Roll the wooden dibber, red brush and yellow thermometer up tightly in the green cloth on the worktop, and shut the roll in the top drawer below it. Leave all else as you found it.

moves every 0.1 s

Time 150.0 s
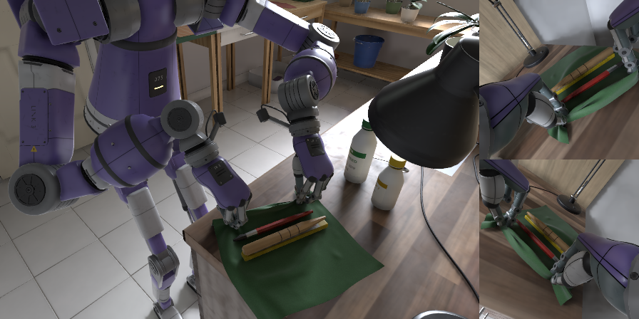C537 R498617362505600504569500427000t515538626i523549625m506550626r490544555e410599364 L535618378494600496463502593000t515462625i524450626m506451625r490457556e554566475

hold
L500499500
hold
hold
hold
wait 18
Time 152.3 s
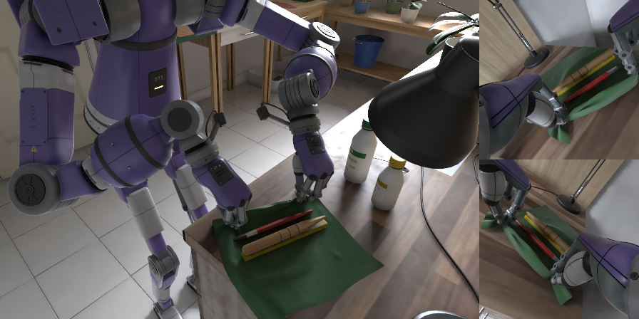C537 R498617362505600504569500427000t515538626i523549625m506550626r490544555e410599364 L535617378494600496463502593000t515462625i524450626m506451625r490457556e554566474

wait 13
R499500500 L497500503500498500500
L495500505500496500500
R498500501 L493500508500494500500
R497500502 L492500509501493500500
R496500502 L490500511501492500500
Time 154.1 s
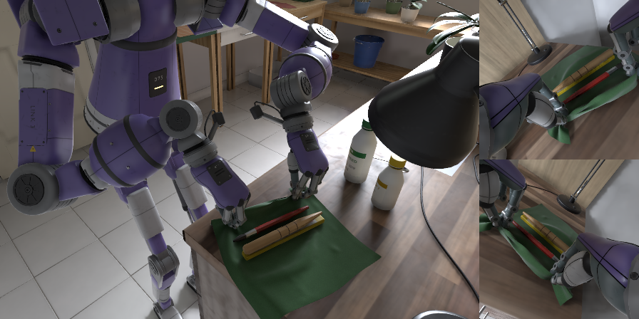C537 R497617362505600504569500427000t515538626i523549625m506550626r490544555e409599364 L532617381494600495455502590000t515462625i524450626m506451625r490457556e553568476

R495500501 L489500511500491500500
R495500501 L488500512500490500500
R495500502 L488500512501490500500
R496500502 L488500512501490500500
R495500502 L488500512501491500500
